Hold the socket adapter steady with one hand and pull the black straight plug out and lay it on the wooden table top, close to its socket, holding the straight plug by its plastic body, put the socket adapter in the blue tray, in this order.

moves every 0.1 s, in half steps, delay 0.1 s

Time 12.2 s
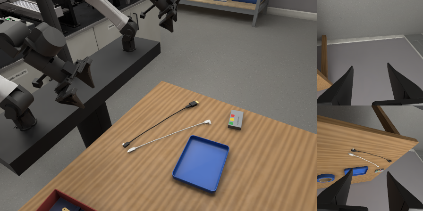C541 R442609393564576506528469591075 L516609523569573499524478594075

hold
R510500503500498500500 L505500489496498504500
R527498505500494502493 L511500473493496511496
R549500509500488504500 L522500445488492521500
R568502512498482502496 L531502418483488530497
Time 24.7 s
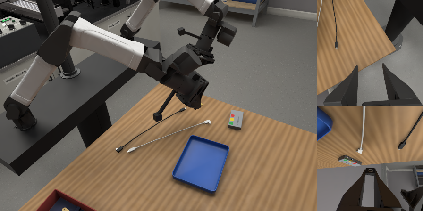C541 R529631401565568533457498590019 L521626455455584470443499582053

R498498373500508500500
R498504371500508498500
R496514374500508498500
R492526376500510500500
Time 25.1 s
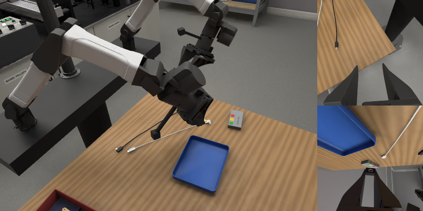C541 R528631376567568529462498592019 L521626455455584470443499582053

R494534390500510502500
R495538406502508502500
R498534428502506500500
R500530450500504498500
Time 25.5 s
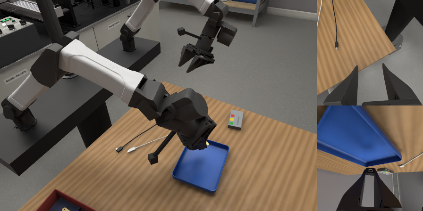C541 R527636361568568526466498594019 L521626455455584470443499582053

R501520470
R504508485500502498500
hold
hold
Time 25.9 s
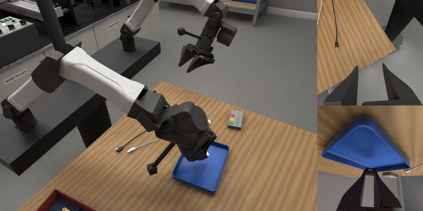C541 R527639356569568525468498595019 L521626455455584470443499582053

R500518498502500500500
R498534500502500502500
R496542502
R494544501
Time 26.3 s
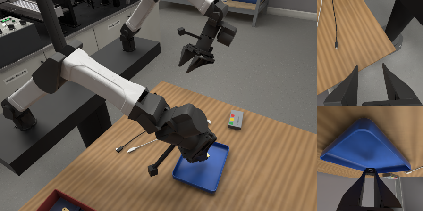C541 R527642356568569525468498595019 L521626455455584470443499582053

R496538502
R498532502
R494526499502502504500
R490524501503502506500
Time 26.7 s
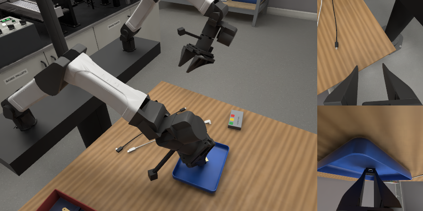C541 R526647356568569525468497595019 L521626455455584470443499582053

R490522501
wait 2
R494510503502500504510
R498500504500500502512
R498498500
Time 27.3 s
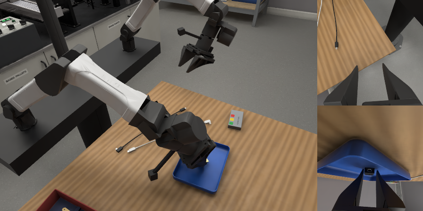C541 R527647357568569525468497595031 L521626455455584470443499582053

R498496500500502502504
R500482502500500500500
R504464500500500498500
R500438500
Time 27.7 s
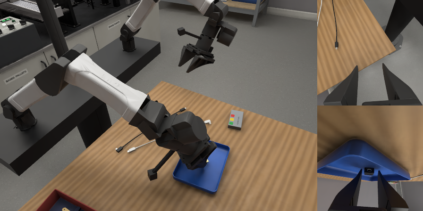C541 R526646357568569525468497595035 L521626455455584470443499582053

R493416507500500496505
R475398513500498498500
R459392513
R450408518
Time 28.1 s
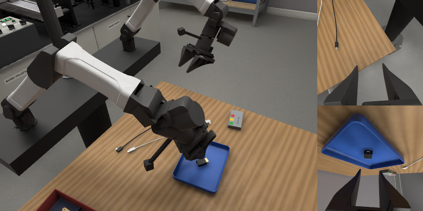C541 R524633357568569525468497595040 L521626455455584470443499582053

R451434516
R463464510
R478484504500500502503
R490494501500500502500
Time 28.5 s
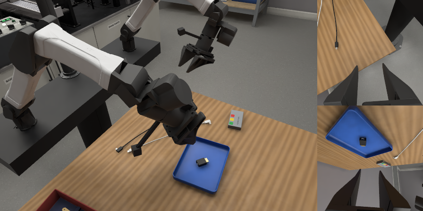C541 R517622360568569525467497594042 L521626455455584470443499582053

hold
hold
hold
hold
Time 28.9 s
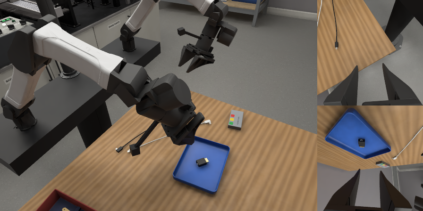C541 R517623360568569526467497595043 L521626455455584470443499582053

hold
hold
hold
hold
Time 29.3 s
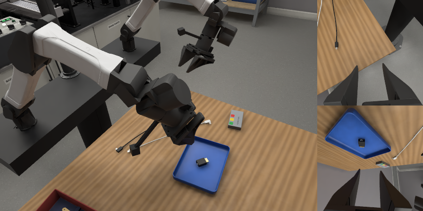C541 R517623360568569526467497595043 L521626455455584470443499582053

hold
hold
hold
hold
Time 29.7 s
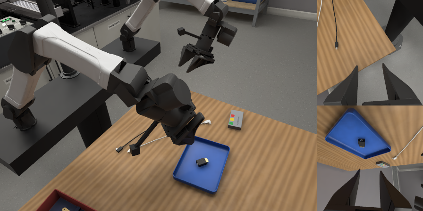C541 R517623360568569526467497595043 L521626455455584470443499582053

done
